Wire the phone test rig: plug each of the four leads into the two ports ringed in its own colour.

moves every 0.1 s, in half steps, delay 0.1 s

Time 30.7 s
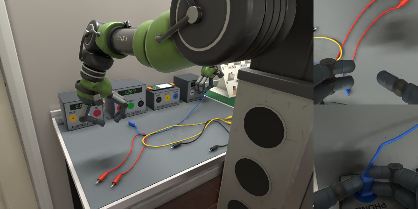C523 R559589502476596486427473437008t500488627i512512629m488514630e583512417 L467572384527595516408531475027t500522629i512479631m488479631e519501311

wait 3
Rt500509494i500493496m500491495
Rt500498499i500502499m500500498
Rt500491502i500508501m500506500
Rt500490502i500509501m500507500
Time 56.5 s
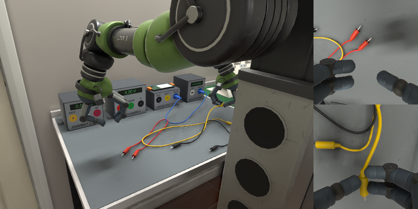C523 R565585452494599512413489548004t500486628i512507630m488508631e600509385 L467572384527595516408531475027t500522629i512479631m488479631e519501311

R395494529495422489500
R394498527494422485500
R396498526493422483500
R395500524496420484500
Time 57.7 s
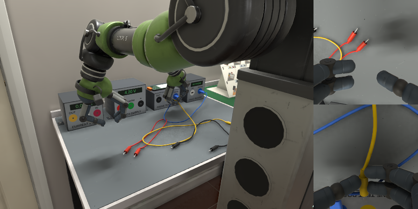C523 R521589466502600507418506443004t500486628i512507630m488508631e577512410 L467572384527595516408531475027t500522629i512479631m488479631e519501311

hold
hold
hold
hold
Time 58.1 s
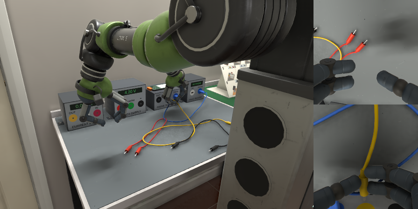C523 R520589466502600507419506442004t500486628i512507630m488508631e577512410 L467572384527595516408531475027t500522629i512479631m488479631e519501311

hold
R502498499
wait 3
R501500502
R498500505
R494500511
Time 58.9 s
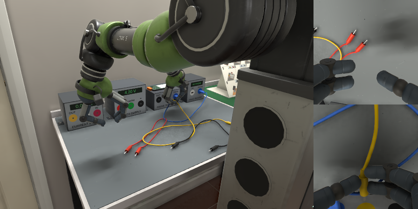C523 R520589466502600507418506442004t500486628i512507630m488508631e577512410 L467572384527595516408531475027t500522629i512479631m488479631e519501311

R490498517
R488498518500502500500
R490498517
R493500514
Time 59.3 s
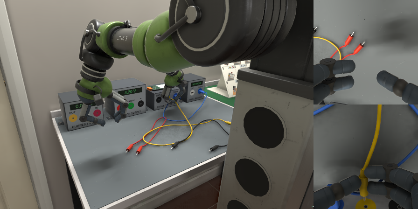C523 R519589469502600507418506443004t500486628i512507630m488508631e574511412 L467572384527595516408531475027t500522629i512479631m488479631e519501311

R494498511
R495498509
R496498506
hold
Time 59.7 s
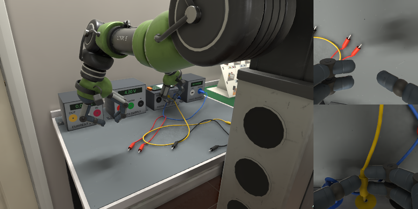C523 R517589471502600507418506443004t500486628i512507630m488508631e573511413 L467572384527595516408531475027t500522629i512479631m488479631e519501311

hold
hold
hold
R499500503t500508495i500493496m500492495
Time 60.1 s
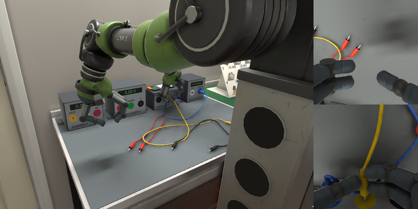C523 R517589471502600507418506443004t500486628i512507630m488508631e572511413 L467572384527595516408531475027t500522629i512479631m488479631e519501311

R498500505t500514492i500489494m500488493
R496500510t500516489i500487492m500486491
R493498514
R488498518t500514491i500488492
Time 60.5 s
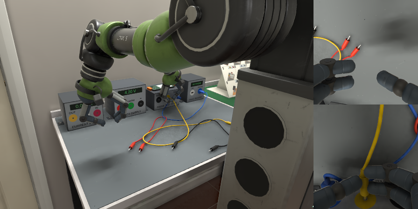C523 R517589472502600507418506443002t500488626i512506630m488508631e571511414 L467572384527595516408531475027t500522629i512479631m488479631e519501311

R487496521t500511495i500490494m500488493
R487496521t500508497i500492495m500490494
R486494523t500506498i500494496m500492495
Rt500503499i500495497m500493496
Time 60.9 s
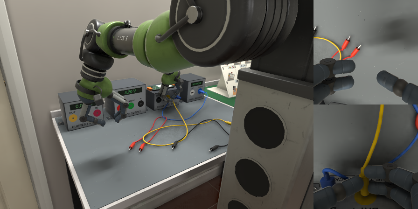C523 R516589473503600507418506443002t500488627i512507631m488509632e570510415 L467572383527595517408531475027t500522629i512479631m488479631e519501311

R487492521t500501500i500497498m500495497
Rt500501500
Ri500497498
R491496515m500495497
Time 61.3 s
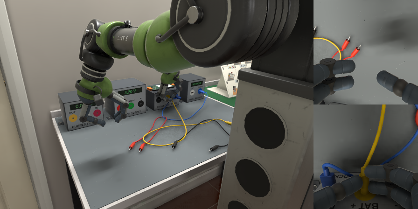C523 R516589474503600507418506443004t500488628i512507631m488509632e569510416 L467572383527595517408531475027t500522629i512479631m488479631e519501311

hold
hold
R493498509
R498500505
R502502499
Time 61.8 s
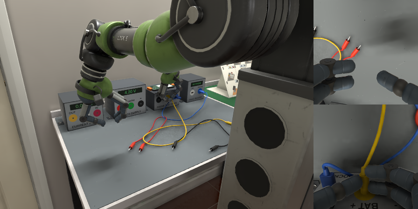C523 R516589474502600507418506443004t500487628i512508631m488509632e569510416 L467572384527595516408531475027t500522629i512479631m488479631e519501311

R504502494
R506502493
hold
hold
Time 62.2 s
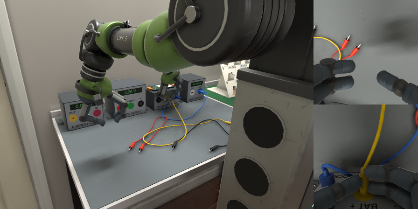C523 R516589474502600507418506443004t500487628i512507631m488509631e570511415 L467572384527595516408531475027t500522629i512479631m488479631e519501311

R505502496
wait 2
Rt500501500i500499499m500497498 L504500498501492502500
Rt500497501i500505500m500503499 L506502500499480503500
R505502496t500493501i500511500m500510499 L510506502496464506500
Rt500491501i500513500m500512499 L513510505494448507500
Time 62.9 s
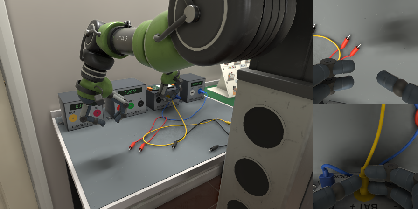C523 R516589474502600507418506443010t500484628i512511631m488512631e570511415 L467572384524595518411529466027t500522629i512479631m488479631e518501309

R501498497t500492501 L516514506493436509500
R503490497t500496501 L516514508490428508500
R507478495500498500500t500498501 L517514510489426509500
R517466489 L517514510488424507500
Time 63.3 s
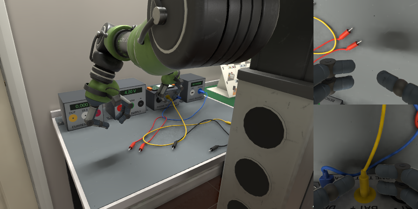C523 R516588473502600507418506443026t500477630i512521631m488521630e571511414 L470575386512597521429523433027t500522629i512479631m488479631e509502308

R536456483501492502500 L517516510490424506500
R557452476500488504500t500501500 L517516510489424505500
R587452470500480506500 L517516510494424500500
R605454467499476507500 L519514509497426499500
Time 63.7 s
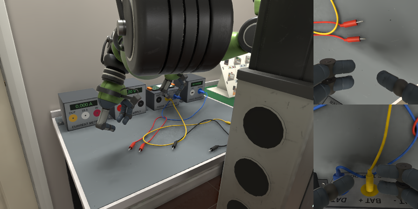C523 R522581471500600507421504439027t500477630i512521631m488521630e582512408 L472578387501598518460517410027t500522629i512479631m488479631e502505313

R613458466499472507500 L518516508504426498500
R608460468499474507500 L516514508507426497500
R587468475500478504500 L516516508509424496500
R561476481502484504500 L515516509508424494500
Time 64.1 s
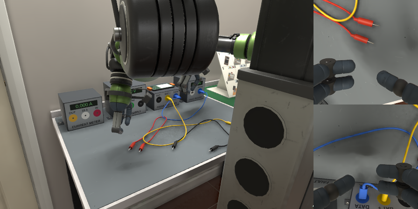C523 R540574465495600506431500428026t500478630i512521631m488521630e600511394 L475580389494598519502519402027t500522629i512479631m488479631e502506315

R533486491 L515514509504424494500
L513512510501426491500
L514510512497426488500
L514510512495426487500
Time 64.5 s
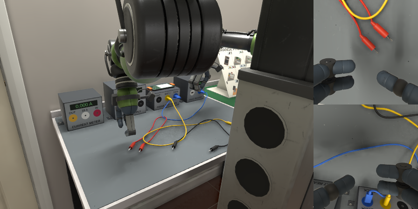C523 R546572463493600506435500424026t500478630i512521631m488521630e603510390 L477583391490598517545520413027t500522629i512479631m488479631e503507317

L514510512491426484500
L513512510488428481500
L511514511486432478500
L510518509486440478500
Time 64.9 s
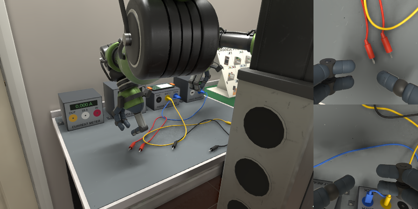C523 R546572463493600506435500424026t500478630i512521631m488521630e603510390 L479585393493599508579510439027t500522629i512479631m488479631e503509323

L508516508488452481500
L506514504492466486500
L503508501494482492500
hold
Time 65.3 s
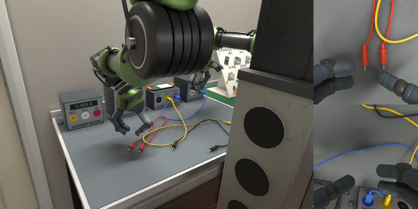C523 R546572464493600506435500424026t500478630i512521631m488521630e603510390 L481588394503600500593497463027t500522629i512479631m488479631e503510327

L501500497499498498500
hold
hold
hold
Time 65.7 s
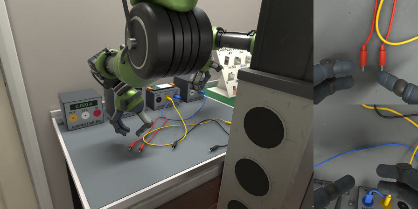C523 R546572464493600506435500424026t500478630i512521631m488521630e603510390 L481588394504600500593496464027t500522629i512479631m488479631e503510328

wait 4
L500506500i500501500m500501499
L500514504499500498500t500497499i500502499m500503499
L499528509497498497500t500497500i500504500m500504500
L500540515496498495500t500498499i500502499m500502499
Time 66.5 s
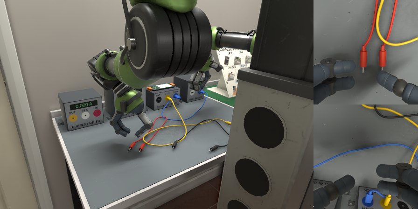C523 R546572463493600506435500424026t500478630i512521631m488521630e603510390 L481590394505600499593495464023t500520629i512481630m488481630e502510329

L500546515495498493500t500495498i500504499m500504499
L498544512t500499500i500501500m500501500
L499536507t500497499i500502499m500503499
L501530502t500500501i500500501m500500501
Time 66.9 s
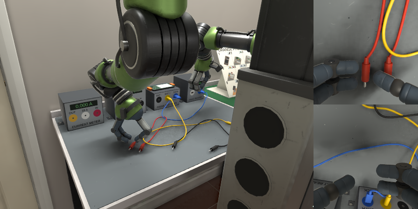C523 R546572464493600506435500424026t500478630i512521631m488521630e603510390 L481597397508600497593491465017t500518628i512483630m488483630e499511334

L502522499t500497499i500503499m500503499
L501514497t500500501i500500501m500500501
L500508500500500500500
L500502500t500502502
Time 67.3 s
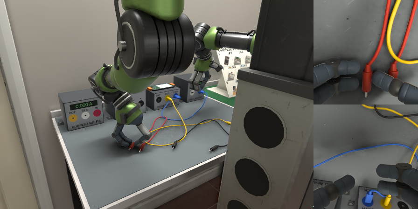C523 R546572463493600506435500424026t500478630i512521631m488521630e603510390 L481600397508600497593491465015t500517629i512485630m488485630e499511336

Lt500501501m500498501
hold
hold
Li500498502m500497502
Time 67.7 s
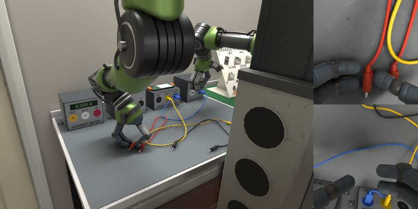C523 R546572463493600506435500424026t500478630i512521631m488521630e603510390 L481600397508600497593491466016t500517629i512485630m488485630e499511336

Lt500495500i500503501m500503501
Li500504501m500504501
Lt500495500i500504501
Lt500502500i500505500m500505500
Li500505500m500500501
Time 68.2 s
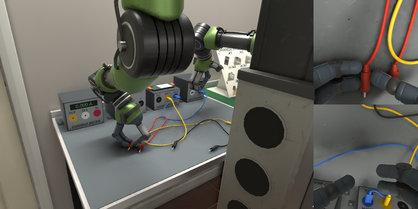C523 R546572464493600506435500424026t500478630i512521631m488521630e603510390 L480600397508600497593492466008t500513630i512488630m488488630e498511336

Lt500502500i500505500m500499500
Li500505500
Lt500498499i500500499m500501500
Lt500495497i500501499m500504499
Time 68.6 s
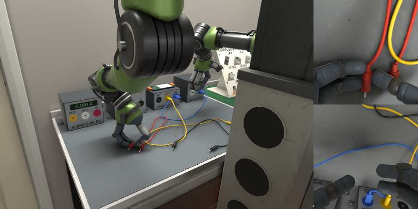C523 R546572464493600506435500424026t500478630i512521631m488521630e603510390 L481600397508600497593491465008t500515629i512492630m488488630e498512336

Lt500492496i500503498m500506498
L501502497
Li500504498
Lm500505498
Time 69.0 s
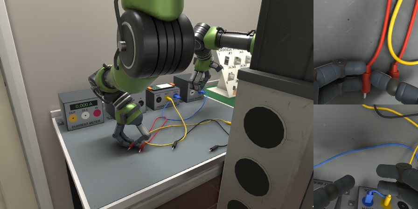C523 R546572464493600506435500424026t500478630i512521631m488521630e603510390 L481600397508600497593492465005t500513628i512492630m488490630e498511336

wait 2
L501496497
L502488499500502500500
L502470504503510503500
L499450509508520508500
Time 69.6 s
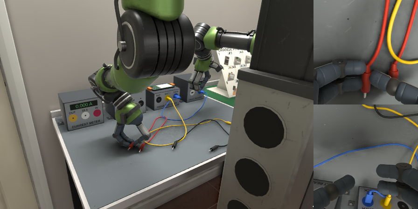C523 R546572464493600506435500424026t500478630i512521631m488521630e603510390 L481599397508600497593491465005t500513628i512492630m488490630e499511335

L498434516513536516500
L497430523520548522500
L495438530523558523500
L493452531524564522500
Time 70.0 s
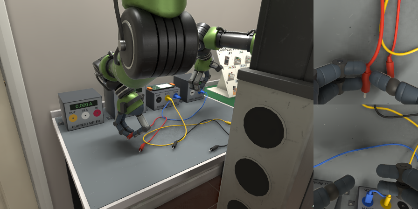C523 R546572464493600506435500424026t500478630i512521631m488521630e603510390 L480588401497600507581506442005t500513628i512492630m488490630e499511330

L493470535521568519500
L493484535516570517500
L492494538511572515500
L492498538507574512500
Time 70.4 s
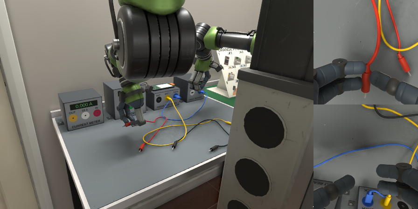C523 R546572463493600506435500424026t500478630i512521631m488521630e603510390 L478584407492598519551521416005t500513628i512492630m488490630e497511330

L490500539503574512500
L490500539500574511500
L491500541496574510500
L491498541493574509500
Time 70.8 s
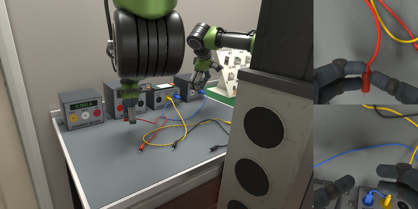C523 R546572464493600506435500424026t500478630i512521631m488521630e603510390 L477584413495597523515524404005t500513628i512492630m488490630e495512335

L491498541489572509500
L493498540486572508500
L493500540480572508500
L493500540476570510500
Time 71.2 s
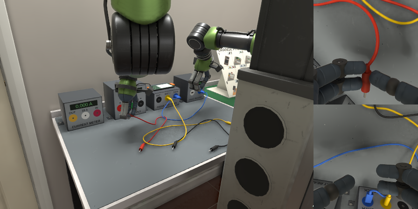C523 R546572464493600506435500424026t500478630i512521631m488521630e603510390 L475584420499598518472517406005t500513628i512492630m488490630e493512344

L493504540472568510500
L493508540472568510500
L492516538475566508500
L491520536482564508500
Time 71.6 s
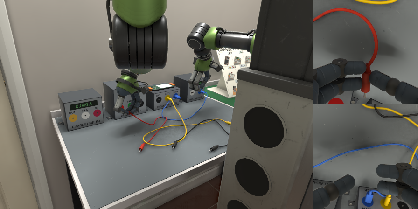C523 R546572464493600506435500424026t500478630i512521631m488521630e603510390 L474585427498600502436500423005t500513628i512492630m488490630e492512356

L489520535491552504500
L488518533496540502500
L488512524500522500500
L492506516
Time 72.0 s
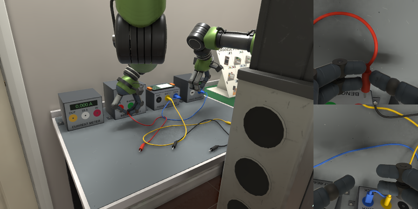C523 R546572464493600506435500424026t500478630i512521631m488521630e603510390 L472589434496600497416494447005t500513628i512492630m488490630e492511362

L495502509
hold
hold
hold
